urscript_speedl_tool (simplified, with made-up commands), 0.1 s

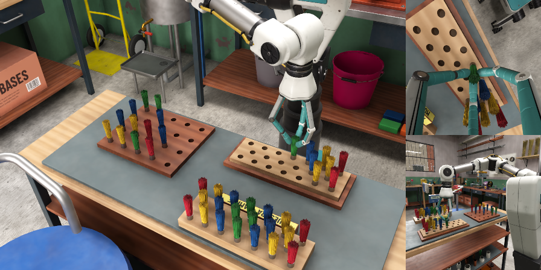R 194 710 832, 4 100 -1, 100 -4 -4, 13, tips 0 -12 198, 12 7 198, -11 6 198. Base. Camera 1659, -4 63 77, 100 6 0

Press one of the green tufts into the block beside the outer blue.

speedl(in_tool([-0.009, -0.006, 0.009, 0.00, 0.00, 0.00]), a=5)
rq_move(235)
set_thumb([0.000, 0.000, 0.000])
set_index([0.000, 0.000, 0.000])
set_middle([0.000, 0.000, 0.000])
set_base([0.000, 0.000, 0.00])
